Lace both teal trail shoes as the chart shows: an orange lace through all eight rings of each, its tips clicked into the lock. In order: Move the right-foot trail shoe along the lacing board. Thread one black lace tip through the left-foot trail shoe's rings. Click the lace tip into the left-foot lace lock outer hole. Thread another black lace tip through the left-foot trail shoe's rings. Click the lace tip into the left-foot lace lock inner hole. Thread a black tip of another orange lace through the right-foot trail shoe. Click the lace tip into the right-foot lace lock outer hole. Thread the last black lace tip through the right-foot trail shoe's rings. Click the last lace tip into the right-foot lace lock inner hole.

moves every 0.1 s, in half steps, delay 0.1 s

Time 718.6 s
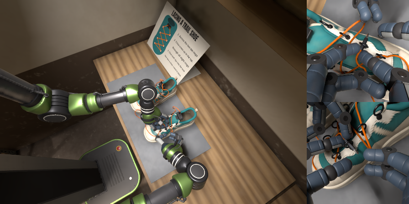C565 R518676288495567574597522487014t500484629i512516631m488515631e462621209 L513674299555581482433531432000t500509645i512494645m488522598e409622303

R492502526477500507500
R493506521482500504500
R494508516
R496508511
R496506506
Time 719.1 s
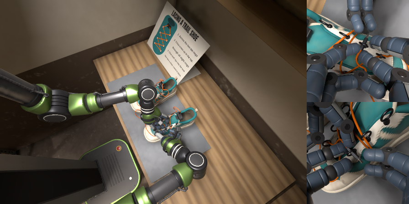C565 R516678292493575565596523484014t500484629i512516631m488515631e464620212 L513675299555581482433531432000t500509645i512494645m488522598e409622303

hold
hold
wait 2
Rt500505500i500495500m500495500
hold
Rt500505500i500495500m500495500
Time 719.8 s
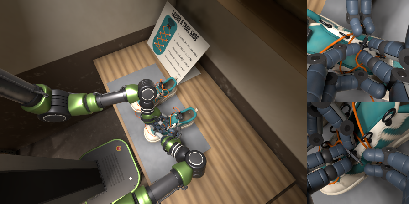C565 R516678292493575565596523484010t500486629i512514631m488513631e464620212 L513675299555581482433531432000t500509645i512494645m488522598e409622303

Rt500499500i500495500m500495500
Ri500495500m500495500
Ri500495500m500495500
Ri500495500m500495500
Ri500495500m500495500
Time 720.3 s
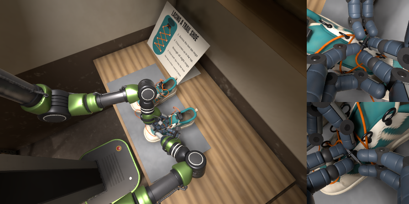C565 R516678292493575565596523484004t500486630i512506631m488506631e464620212 L513675299555581482433530432000t500508645i512494645m488522598e409622303

Ri500494500m500495500
Rt500503499i500498499m500499499 Lt500498500
Rt500507496i500496496m500497497 Lt500497500
Rt500511494i500493495m500495496
Lt500497500
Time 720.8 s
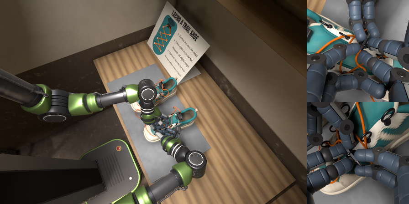C565 R516678292493575565596523484001t500486630i512505632m488502630e464620212 L513675299555581482433531432000t500508645i512494645m488522598e409622303

hold
Lt500498499
Rt500507496i500495496m500503501 Lt500499499
R499498498t500502498i500503498m500511502 Lt500502499
Rt500498500i500508499m500514503 Lt500503499
